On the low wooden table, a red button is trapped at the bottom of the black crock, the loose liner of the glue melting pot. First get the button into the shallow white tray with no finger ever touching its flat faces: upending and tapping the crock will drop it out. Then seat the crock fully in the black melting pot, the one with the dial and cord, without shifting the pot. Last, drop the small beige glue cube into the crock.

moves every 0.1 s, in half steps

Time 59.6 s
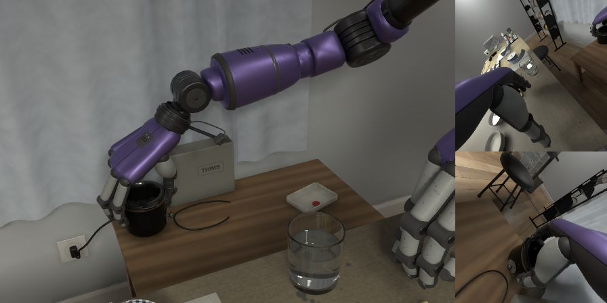C530 R440691524488598518419501441105t526512718i541644719m511644719r482573599l462572589e588598572 L583618399500600500593500538168t526519716i537318718m507317719r478316713l451319680e688631370

R501496496496478501500
R501496498498480500500
R501496498498484500500
R501496498498490500500
hold
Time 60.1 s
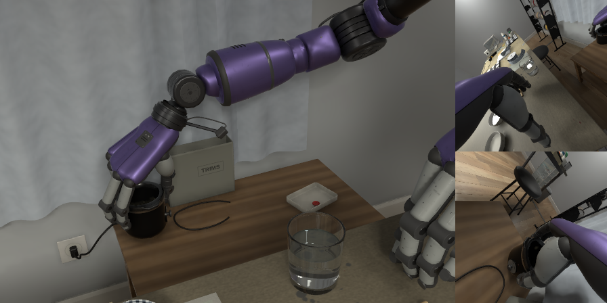C530 R440691522485598515429500430105t526512718i541644719m511644719r483575598l461573589e585595574 L583618399500600500593500538168t526519716i537318718m507317719r478316713l451319680e688631370

hold
R500496502498500500500
hold
hold
R502496501
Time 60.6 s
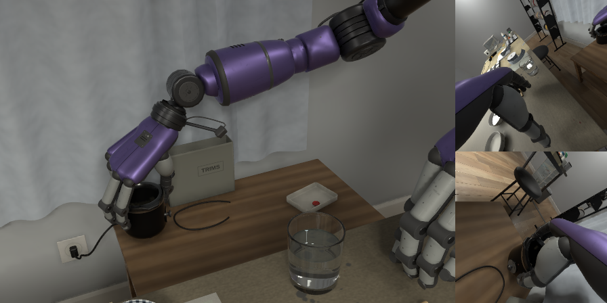C530 R440691522486598515429500429105t526512718i541644719m511644719r483575598l461573589e585595574 L583618399500600500593500538168t526519716i537318718m507317719r478316713l451319680e688631370

Rt500510500i500495500m500495500
Rt500501500i500499500m500499500
Rt500499500i500501500m500501500
R502496501t500497500i500503500m500502500
Rt500497500i500504500m500504500
Rt500493500i500510500m500510500r500499503l500499503
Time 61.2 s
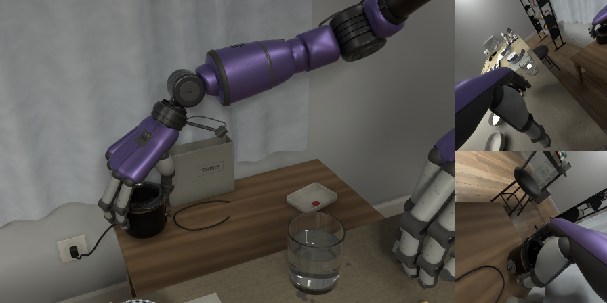C530 R440690522485598515429500430113t526509718i542648719m511648719r483575598l461573589e585595574 L583618399500600500593500538168t526519716i537318718m507317719r478316713l451319680e688631370

Rt500487500i500517500m500518500r500499506l501497506
Rt500487500i500517500m500517500r500498506l502495507
Rt500493500r500497511l501498508
Rt500499500
R502492501r499501506l501500506
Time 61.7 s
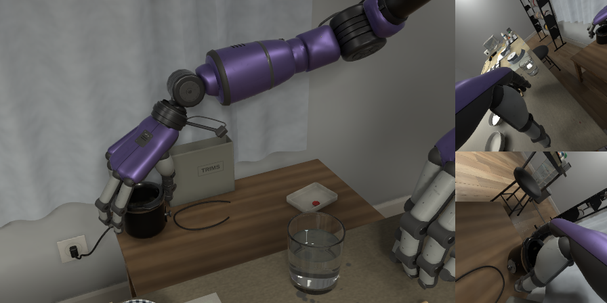C530 R440690522485598514429500430144t526496718i542666719m511666719r483571611l462569600e585595574 L583618399500600500593500538168t526519716i537318718m507317719r478316713l451319680e688631370

R502484501r500500504l501499504
R502470501r500500503l501500503
R502456501l501500502
R502442500r500499502
R502432501
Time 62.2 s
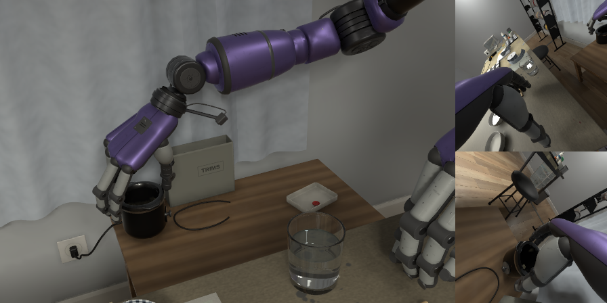C530 R440680522484598515429499430144t526496718i542666719m511666719r483570615l463568604e586592578 L583618399500600500593500538168t526519716i537318718m507317719r478316713l451319680e688631370

R502424501
R502416501
R502414501497502497500
R500416500494506493500
R502420500491508490500
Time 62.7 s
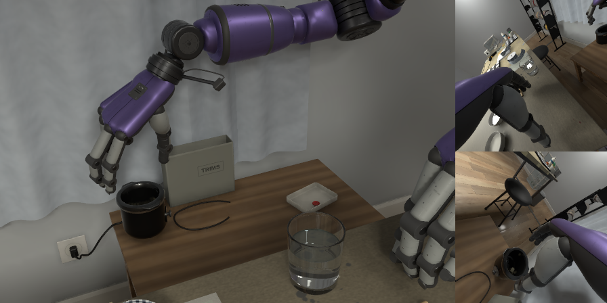C530 R440660522486598513428499431144t526496718i542666719m511667719r483570616l463568604e585585584 L583618399500600500593500538168t526519716i537318718m507317719r478316713l451319680e688631370

R501420498491510488500
R501418498489510490500
R500418500489510490500
R502436500492508492500
R502466500
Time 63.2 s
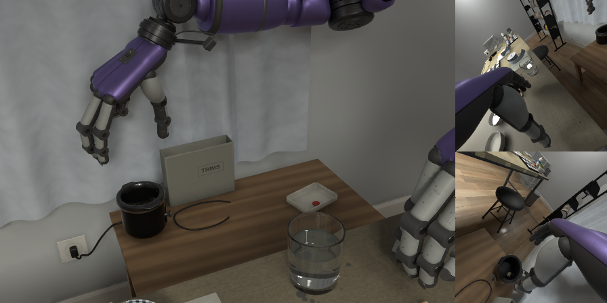C530 R440639521494600505422499438144t526496718i542666719m511667719r483570616l463568604e581579586 L583618399500600500593500538168t526519716i537318718m507317719r478316713l451319680e688631370

R504492499499502496500
R502500501
hold
hold
hold
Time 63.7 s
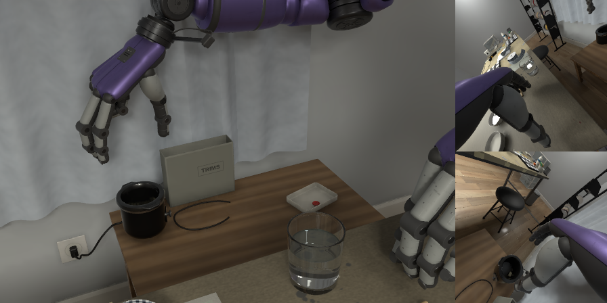C530 R440639521496600505421500438144t526496718i542666719m511667719r483570616l463568604e580578586 L583618399500600500593500538168t526519716i537318718m507317719r478316713l451319680e688631370

hold
hold
hold
hold
hold
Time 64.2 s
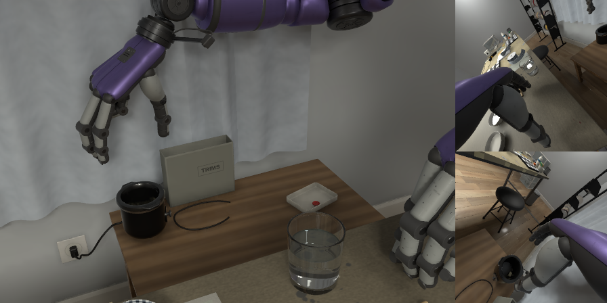C530 R440639521496600505421500438144t526496718i542666719m511667719r483570616l463568604e580578586 L583618399500600500593500538168t526519716i537318718m507317719r478316713l451319680e688631370

hold
hold
hold
hold
hold
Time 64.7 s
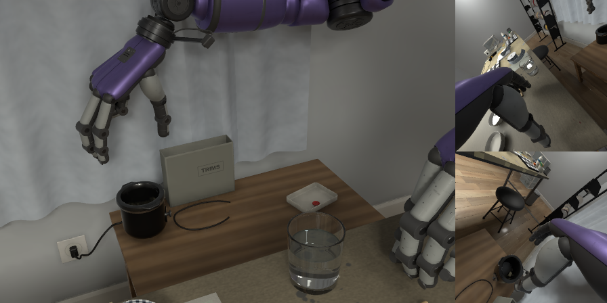C530 R440639521496600505421500438144t526496718i542666719m511667719r483570616l463568604e580578586 L583618399500600500593500538168t526519716i537318718m507317719r478316713l451319680e688631370

done
